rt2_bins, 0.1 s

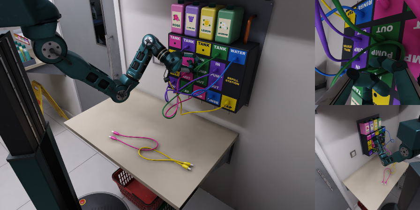R 659 65 1283, 93 -9 -35, 23 90 36, 23, tips 0 29 106, 12 7 149, -14 8 150. Base. Camera 338 -815 1713, 12 82 -56, 99 -16 -2

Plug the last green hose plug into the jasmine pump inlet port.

0 129 129 128 128 128 128 241 128 128 128 128 128 128 128 128 128 128 128 128
